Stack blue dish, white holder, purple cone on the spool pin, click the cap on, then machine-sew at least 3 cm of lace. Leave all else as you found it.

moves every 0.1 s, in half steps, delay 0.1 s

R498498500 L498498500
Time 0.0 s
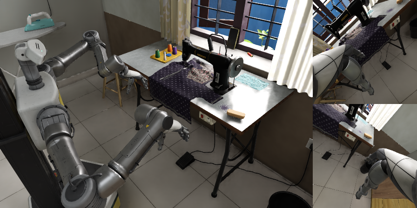C537 R503684430500600500588500547104t509490633i525612635m507613635r489613631e434653348 L459693549500600500412500453104t509510633i525388635m506387635r489387631e388636613

hold
Lr499511501
Lr499545493
Li501500500r500563468
Lr501552444
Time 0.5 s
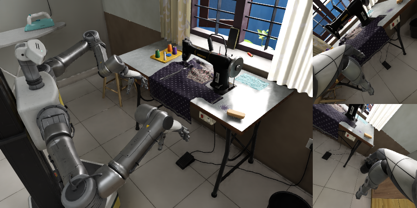C537 R504684430500600500588500547104t509490633i525612635m507613635r489613631e434653348 L459693549500600500412500453104t509510633i525388635m506387635r487420629e388636613

Lr502523451
hold
Lr500500492
hold
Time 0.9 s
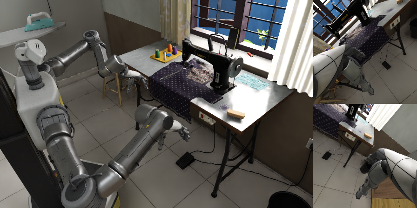C537 R503684430500600500588500547104t509490633i525612635m507613635r489613631e434653348 L459693549500600500412500453104t509510633i526388635m506387635r489457572e388636613

Rt501505501i500504499m500501500
Rt504527505i501516493m500510499r500504499
Rt511565500i503531482m499525495r498513496
Rt517592479i504536474m499537487r495532484
Rt517583465i503525479m498538478r494532482
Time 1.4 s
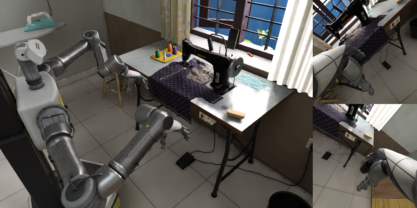C537 R503684430500600500588500547092t513519638i526629627m506625634r488619630e434653348 L459693549500600500412500453104t509510633i526388635m506387635r489457572e388636613

Rt511550470i501511489m499521486r495527480
Ri500504495m499510491r497510491
Rt502506493i498498502m500502498
Rt499496499i492473521m499479513r500488510
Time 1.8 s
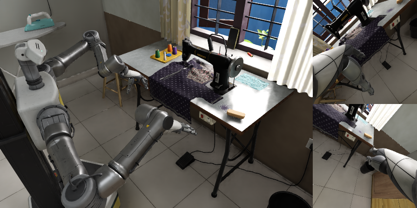C537 R504684430500600500588500547040t530601605i529653607m505661614r481654608e434653348 L459693549500600500412500453104t509510633i526388635m506387635r489457572e388636613

Rt497479498i490438532m499421518r502446522
Rt494459491i492413522m501393481r506403498
Rt494452485i498426505m503418450r507409456
Rt497469482i501461498m502467452r506451442
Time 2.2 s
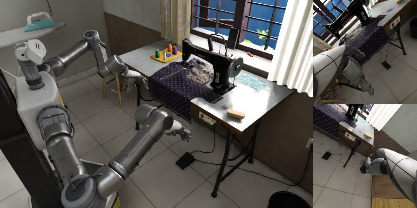C537 R503684430500600500588500547000t524569604i516583639m505562616r485570622e434653348 L459693549500600500412500453104t509510633i526388635m506387635r489457572e388636613

Rt500490488r502489464
Rt500497497i500498500m500499494
Rt500498499i501495498 Lt500498501i500501500
R495500503502502501500i500496499r500500499 L492498508t501494501i500504501m500504500
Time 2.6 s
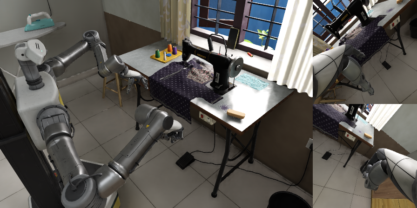C537 R503684430500600500588500547000t523550588i518556636m506547581r489544572e434653348 L459693549500600500412500453104t509510633i526388635m506387635r489457572e388636613

R491504506508508506500i500498499 L484494518t501491501i500507501m500507500
R485510514514514513500 L475492533t502490500i500510500m500510500
R482516519521518520500 L468490545i500510500m500510500
R477522524527524524500 L459488553502498500500i500509499m500511500
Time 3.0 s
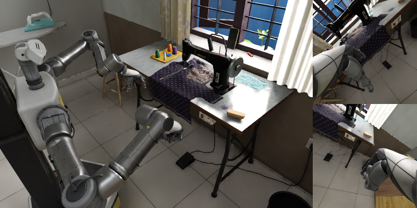C537 R502685431495600506591502542000t522548587i519550634m506547580r489544571e434654348 L456692553500600500412500453089t510501635i526396636m506395635r489457572e384635616

R474528527532528529500i500502501 L456486558t500498499i500509500m500511500
R473530531533532533500 L455484560t501495500i500510500m500511500
R473530531534534537500 L453484561500498502500t501491500i500505500m500505500e423484529
R475526531532534539500 L454486563t502490500i500505500m500505500e421482523
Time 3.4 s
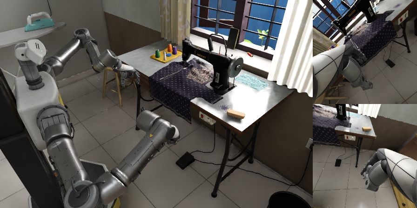C537 R496691438477593530596515525000t522548587i519551634m506547580r489544571e434661347 L448690565500600501412501452071t511496634i526409636m506409635r489457572e369634623

R475524531530534540500 L456486562502498501500t500495500i500503500m500504500r500500499
R478518528527530535500 L460486555t501481498i499512499m500512498r500499497
R483514523522524530500 L466488545t500499500i500501500m501500500r500499500
R486512518517522527500 L472492538t500501500r500500501e455516511
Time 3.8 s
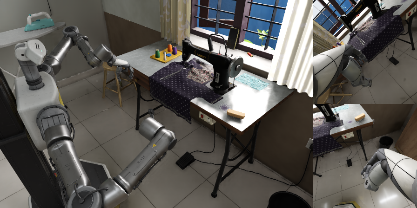C537 R490696446463572559591542506000t522548587i519552635m506547580r489544571e433670348 L437687579499600502413500451044t514479633i525419635m506419634r489456570e349631628

R486512518516520525500 L474492535e468580520
R484512520517522527500 L469490541502498500500i500498500m500498500e473626523
R484512520516524531500 L464492548e468616514
R482512521517526537500 L461490553502498501500e457574508
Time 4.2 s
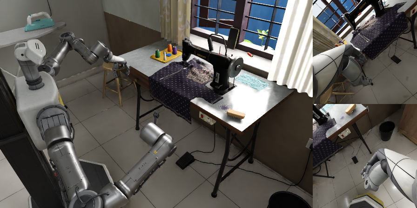C537 R488698450460558571582557499000t522548587i519552635m506547580r489544571e433674348 L432685586500600502413501451055t513485634i526414635m507413635r489457571e343645631

R481514523521528542500 L458488556e442538506
R481516525521530544500 L455486558502498501500e428504501
R481516525520532547500 L453486561e419482497
R483516525518532549500 L456486562e412466493
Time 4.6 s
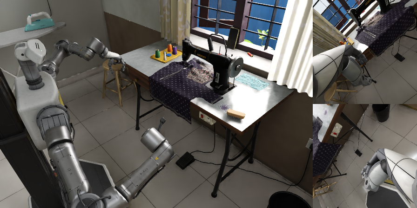C537 R484701457464532588556582493000t522548587i519552635m506547580r489544571e431681349 L422682600499600503414501449055t513485634i525414635m507413635r489457571e324653632

R483514523516530550500 L456484562502498500500
R483516523514528550500 L456484562
R483516523515528552500 L455484560502498501500
R483516523515526552500 L453486561
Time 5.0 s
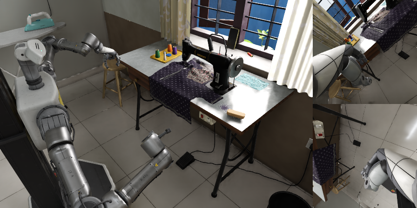C537 R481703462475512596525597494000t522548587i519552635m506547580r489544571e431686350 L414680611499600504414501449055t513485634i525414635m507413635r489457571e310644629

R484516520513524552500 L455486560
R482516519511524553500 L455484560502498500500
R482516519509524553500 L455484560
R482518521507522556500 L453484561502498500500
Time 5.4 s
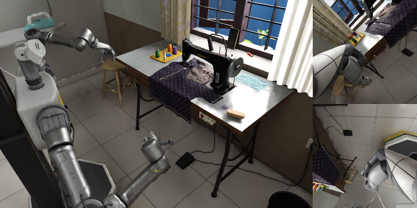C537 R479706467493497600484599502000t522548587i519552635m506547580r489544571e429691351 L404677625498600505414501448055t513485634i525414635m507413635r489457571e294627620

R482518521507520556500 L453484561
R480516519507518556500 L453486561502498500500
R478516520505518556500 L455486560
R478516520504516559500 L455484560502498501500
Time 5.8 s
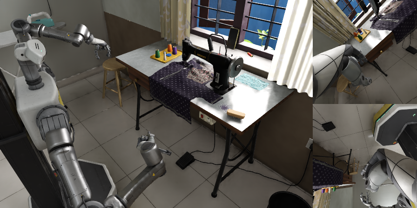C537 R475711472514493599442580514000t522548587i519552635m506547580r489544571e428697353 L393674639498600506415501447055t513485634i525414635m507413635r489457571e286608605

R478516520504516559500 L454484563
R476516520504514557500 L453486561
R474514521504512557500 L455486560502498500500
R474514521502510559500 L455484560
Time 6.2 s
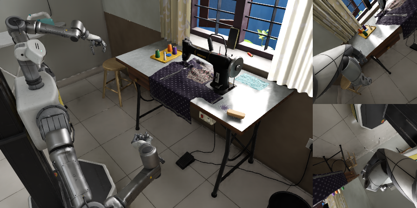C537 R471714475526499597418552522000t522548587i519552635m506547580r489544571e427700355 L385671651497600507415501447055t513485634i525414635m507413635r489457571e284604601

R472514521502508559500 L455486560502498501500
R472512521502508559500 L455486560
R470510520500506560500 L455484558502498501500
R470508520500504560500 L455486558
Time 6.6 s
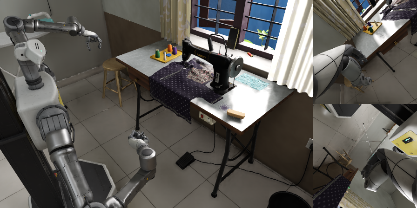C537 R466718480530511595405511529000t522548587i519552635m506547580r489544571e427705357 L375668664497600508416502446055t513485634i525414635m507413635r489457571e282604599

R472508519501502555500 L456484558502498501500
R473506517500500549500 L458486556
R479504513500500541500 L462488548502498501500
R484504510500502533500 L470490538
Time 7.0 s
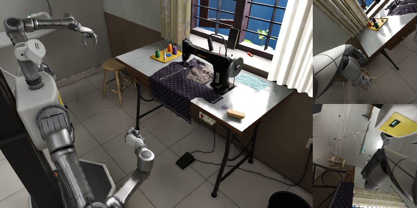C537 R459721485524525594410468531000t522548587i519552635m506547580r489544571e426709359 L364665679497600508417502445055t513485634i525414635m507413635r489457571e281607601

R487502507501502522500 L479492526
R493500504501500512500 L487494514
R496500501 L495496503
hold
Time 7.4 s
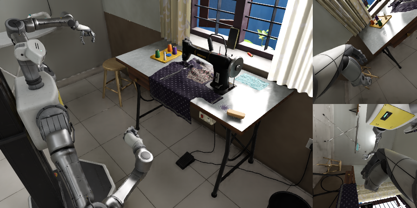C537 R457721486520529594416455532000t522548587i519552635m506547580r489544571e426710360 L361664684496600509417502444055t513485634i525414635m507413635r489457571e281608602

L500498498
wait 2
R500498498
R499498496 L499496496
hold
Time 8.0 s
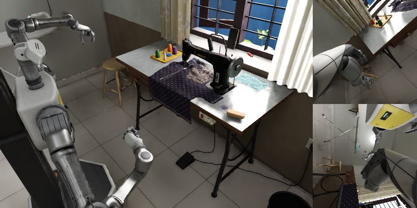C537 R457721486520529594416455532000t522548587i519552635m506547580r489544571e426710360 L361664684496600509417502444055t513485634i525414635m507413635r489457571e281608602

R500498498
L498496499
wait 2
B506501497
B515504491
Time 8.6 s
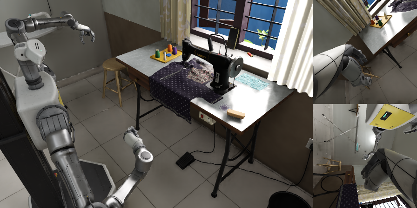C537 R457721486520529594416455532000t522548587i519552635m506547580r489544571e426710360 L361664684496600509417502444055t513485634i525414635m507413635r489457571e281608602

B527507484
B537509478
B546511473
B553513468
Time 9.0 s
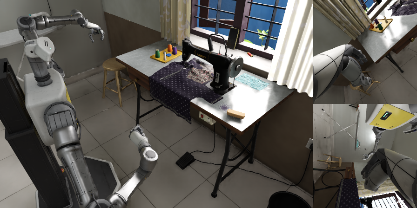C537 R467721489525529592418456536000t522548587i519552635m506547580r489544571e429710363 L382664691497600509414502449055t513485634i525414635m507413635r489457571e295608612

B559514465
B563514463
B564514462
B565515461
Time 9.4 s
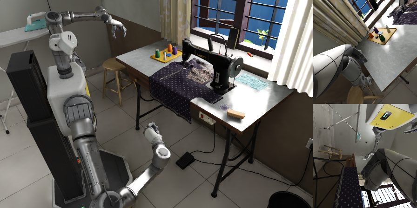C537 R489721492535529589422456545000t522548587i519552635m506547580r489544571e436710372 L425664703498600510409502458055t513485634i525414635m507413635r489457571e329608632

B562515462
L497496497 B558513465
B552512469
B545511474
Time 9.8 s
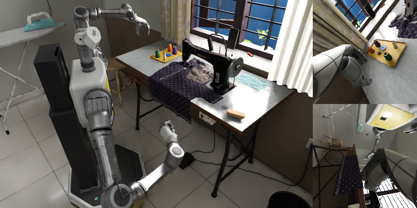C537 R510721493545529585428456553000t522548587i519552635m506547580r489544571e445710379 L470664710499600510405502469055t513485634i525414635m507413635r489457571e368608650

B535509479
B525506485
B514503491
hold
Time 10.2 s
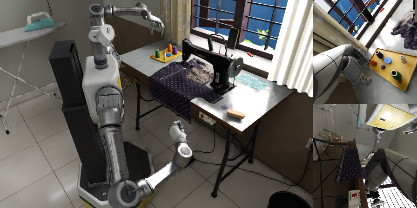C537 R522721493549529582431455557000t522548587i519552635m506547580r489544571e451710383 L495664711499600510403502474055t513485634i525414635m507413635r489457571e393608659

hold
hold
hold
hold
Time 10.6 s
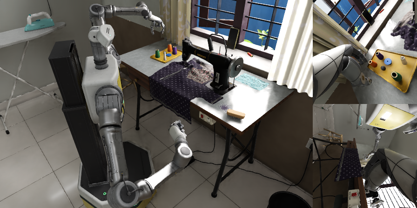C537 R522721493550529582431456557000t522548587i519552635m506547580r489544571e451710383 L495663711499599510403502474055t513485634i525414635m507413635r489457571e393608659

hold
hold
L503504495500492500500
L510510491498482499500
